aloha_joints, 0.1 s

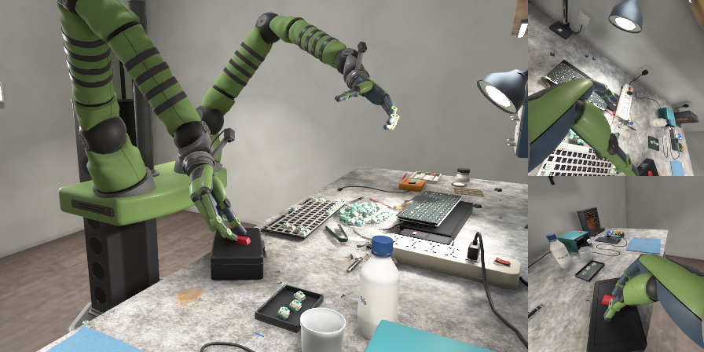R joints 15 20 10 136 54 -52 9, 590 -367 63, 59 10 -80, 21 -98 3, 15, tips 15 18 147, 15 62 144, 6 33 80. L joints -4 26 6 95 32 24 27, 710 33 279, 3 -91 -42, -87 -23 43, 118, tips 15 27 141, 23 -110 144, 6 -110 144. Torso joints 336. Camera 1005 -985 345, -48 85 -22, 87 50 1
[-0.075, 0.450, 0.107, 1.666, 0.557, 0.420, 0.464, 1.00, 0.015, 0.027, 0.141, 0.023, -0.110, 0.144, 0.006, -0.110, 0.144, 0.269, 0.350, 0.170, 2.366, 0.948, -0.904, 0.161, 0.12, 0.015, 0.018, 0.147, 0.015, 0.062, 0.144, 0.006, 0.033, 0.080, 0.336]

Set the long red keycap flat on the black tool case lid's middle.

[-0.076, 0.450, 0.107, 1.667, 0.557, 0.420, 0.464, 1.00, 0.015, 0.027, 0.141, 0.023, -0.110, 0.144, 0.006, -0.110, 0.144, 0.270, 0.259, 0.161, 2.376, 1.005, -0.846, 0.076, 0.10, 0.013, 0.018, 0.146, 0.015, 0.063, 0.144, 0.006, 0.033, 0.081, 0.336]
